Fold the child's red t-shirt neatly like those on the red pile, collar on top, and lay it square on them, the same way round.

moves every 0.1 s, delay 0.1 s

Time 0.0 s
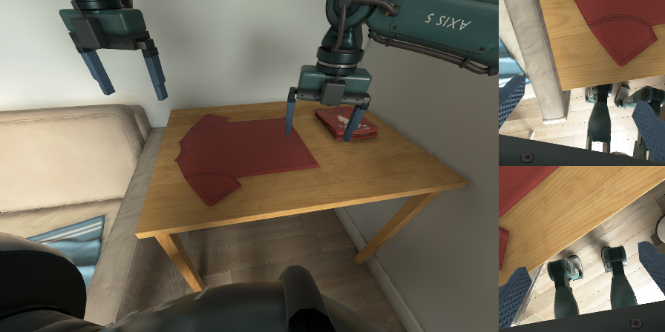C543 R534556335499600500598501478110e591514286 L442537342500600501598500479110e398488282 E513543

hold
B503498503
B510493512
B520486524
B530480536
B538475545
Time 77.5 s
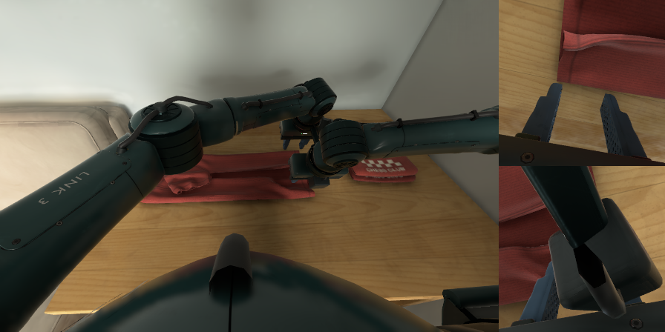C547 R534598330498591542600500504040e609534296 L533599364499593537400500496041e470543303 E496547

R500508499 L500509500e499501499
R499510499 L499509500
R499510500 L499509500
R500510500 L499510500
R500510499 L500510500
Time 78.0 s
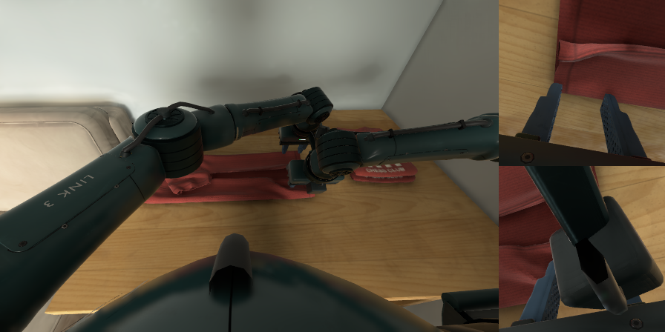C547 R534604330498591542600500504040e608537297 L533604364499593537400500496041e471545303 E496547

R499510499e498502502 L500510500
R499509500 L499509500
R500507500 L499507500
R500506500 L500506500500500500497
L500504500500500500509
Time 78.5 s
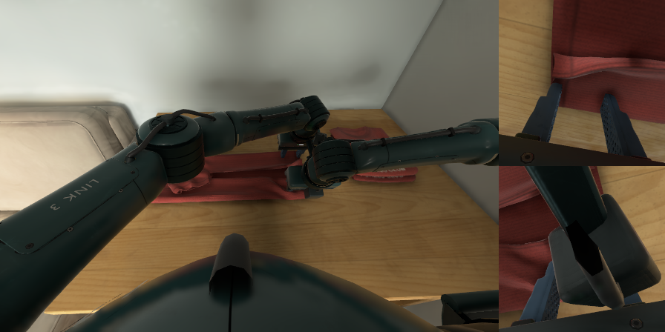C547 R534607329498591542600500504040e607538298 L533608364499593537400500496041e471548303 E496547

R500503500500500499500
hold
hold
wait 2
R500503500499500500496 L499503500500500500496
R499503500499500500491 L498503500500500500490
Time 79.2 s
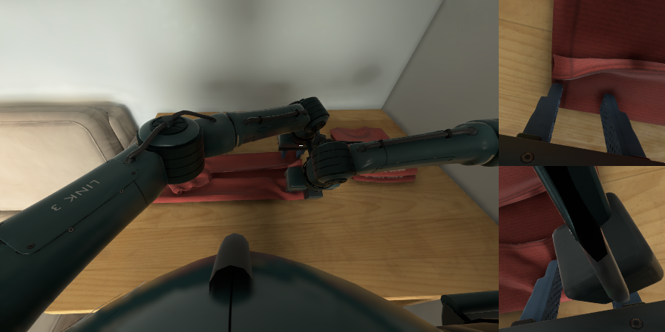C547 R534608330499591542600500504039e607538298 L533608364499593538400500496040e470548303 E496547

R499503500
R499503500500500500497 L498503500499500501497
R499503500 L498503500
R499503500499500500495 L498503500499499500496
R498503500 L498503500
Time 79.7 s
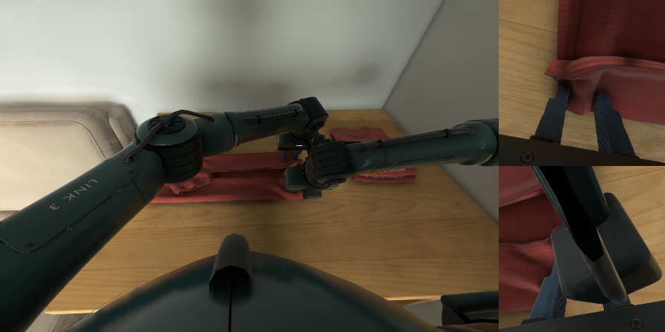C547 R533608330498590543600500504025e606538299 L532608364499593538400500496024e470548303 E496547

R498503500500500500496 L498503500500500500496
L498503500
R499504500499500500495 L497503500500500501495
R498504500
R498503499499500500495 L498503500499500500496
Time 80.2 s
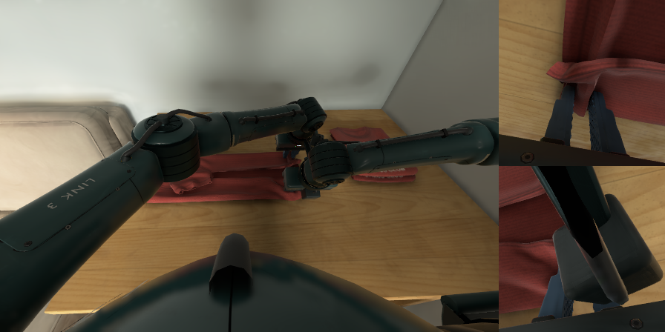C547 R532608330498591542600500504016e605539300 L531608364499592538400500496016e469547304 E496547

R498503499 L497503500
R498504499500499500497 L497503500500500500496
R498504499
R498503499499500500497 L498503500499500501497
R498504499 L497503500
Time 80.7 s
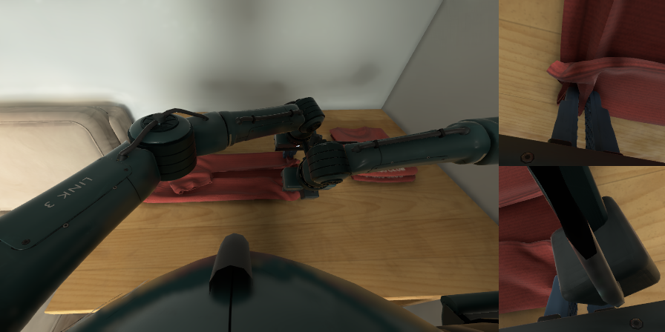C547 R531608330498590543600500504008e605539300 L530608364499592538400500496007e467547304 E496547

R498504500
R498503500 L498503500500500500500
R498503499 L497503500
R498504499
hold
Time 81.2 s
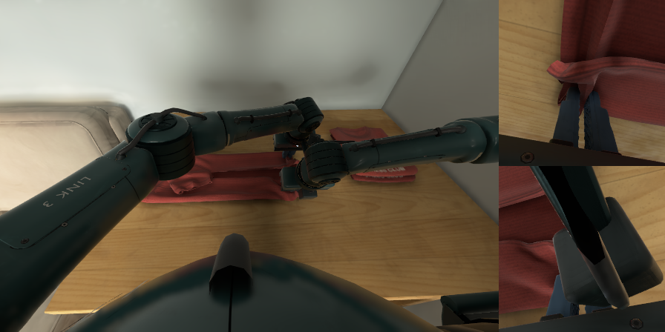C547 R531608329499590543600500504008e604539301 L530608364499593538400500496007e466547305 E496547

hold
R496497499 L496497500
R493491499 L493490500
R492487500 L491486500
R491485499 L491484500
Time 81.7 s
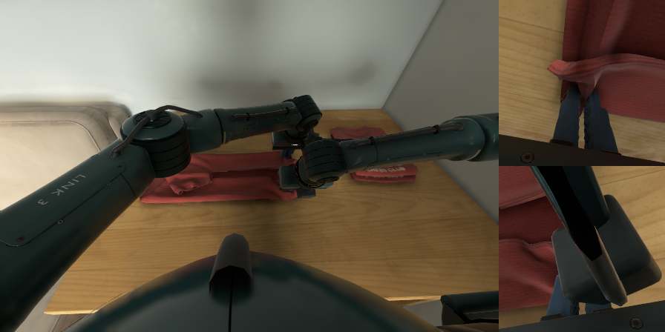C547 R529605329499591542600500504007e602537302 L528605363499593538400500496007e463545306 E496547

R490484499 L490485500e487488504
R490485499e490488506 L489485499
R489485500 L489485499
R488485500 L488485500
R487486499 L487486499
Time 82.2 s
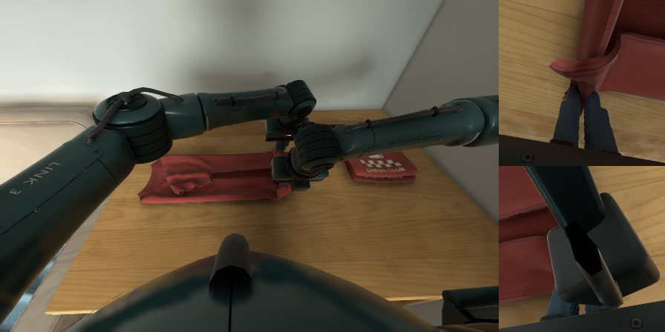C547 R523597329499591542600500504007e597533305 L522597363499593538400500496007e456540308 E496547

R487485500 L487485499
R486485499 L487485500
R486486499 L486486500
R486486500 L485486500
R485485500 L485486499
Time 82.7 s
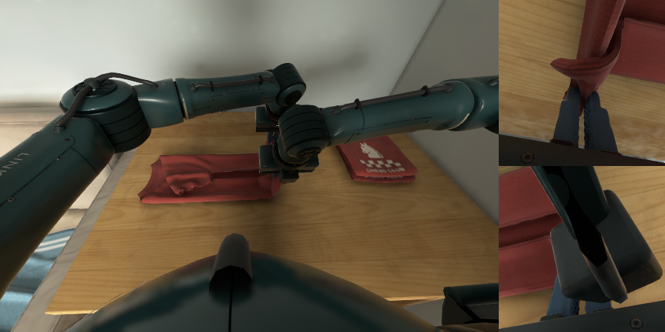C547 R516589328499591542600500504007e591529308 L514589363499593538400500496007e447536309 E496547

R484485499 L484485499499500500500
R483484499500500501500 L483484500
R481483500500500502500 L481483500498500501500
R479482500500500502500e483488504 L480482499
R478482500500500502500 L478482499498500501500
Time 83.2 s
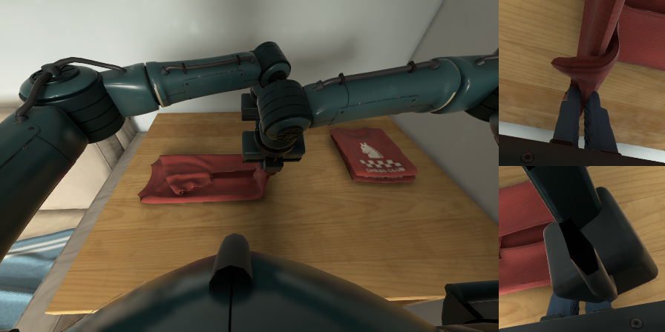C547 R506580328497591542600501504007e582524311 L505581362498593536400499496007e438532309 E496547

R477481499 L477482499
R477482499500500502500 L477482500498500500500
R476484499 L476483500
R476486500500500502500 L476486499498500501500e481489495
R476488499 L476489499e482490495
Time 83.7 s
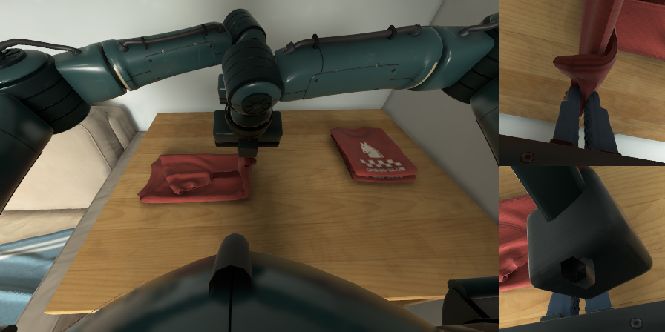C547 R494571327495591542600504504007e571519313 L493571362498594533400499496007e428526307 E496547

R478491499500500502500 L478492499498500501500e484496496
R479495499 L479495499
R480499500500500502500 L480499500498500500500
R480502500500500502500 L480502500498500501500
R480506499500499503500 L480506499
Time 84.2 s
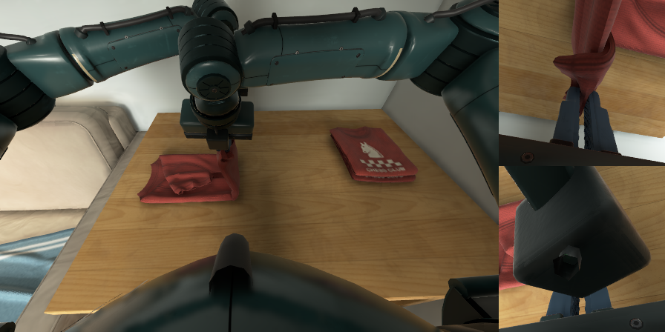C547 R482568327492591541600507504007e561518314 L481568361497595530400498496007e419526305 E496547

R480508499500499503500 L480508499499500501500
R480510499500500503500e484503501 L480510499498500501500
R481512499 L480511500
R481512500501500502500 L481513499498500500500
R482513499500500503500 L482514499498500500500
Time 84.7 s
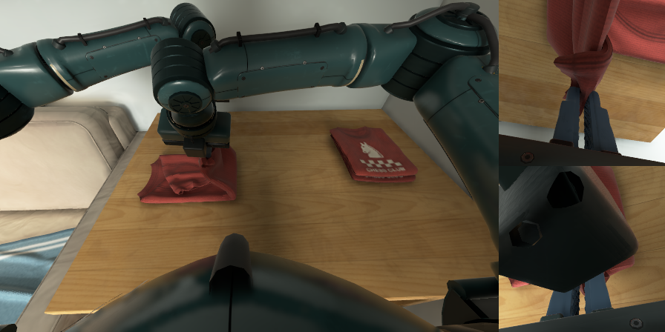C547 R472573326488590541599511504007e552521315 L470573361495596528400496496007e411529302 E496547

R483514499500500503500 L483514499498500501500
R483514499500500503500 L483514500
R484513500 L483514500499500501500
R484513499500500502500 L484513499498500501500
R486512499500500503500 L486511499
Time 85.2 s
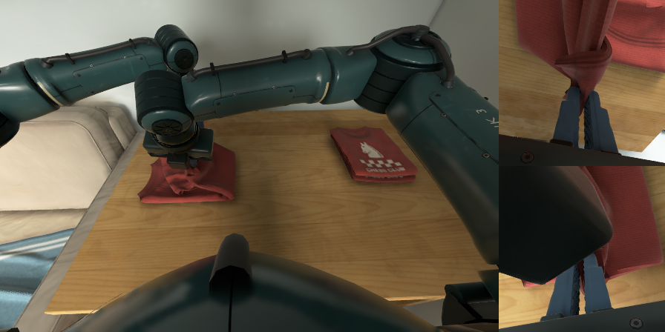C547 R462580326484590541599516504007e545526315 L461580361494597525400495496007e406533300 E496547

R487511499 L487511500
R487511500500500502500 L487512500499499500500e493501496
R487511500500500502500e490505499 L487512499e494501496
R488511500500500502500 L487510500499500501500
R488511499500499502500 L488511499
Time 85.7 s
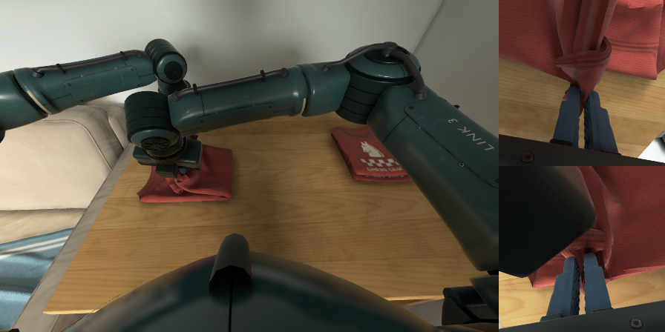C547 R455586326481589541598520504007e539529315 L454586360493597523400494496007e401535297 E496547

R489513499500500502500 L489512499499500501500
R489512499500500502500 L490511500
R490511499500500502500 L490512500499500500500
R492511500500500502500 L491512500499500500500
R495507500 L495507500
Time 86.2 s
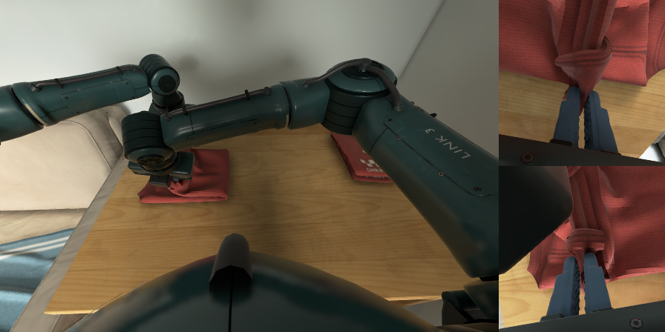C547 R449592325478588541597523504007e535534314 L448593360492598521400493496007e398538296 E496547

hold
hold
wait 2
R498502500 L497502500
R495504499500500499500 L495504500499500499500
R493507499 L493507499499500498500
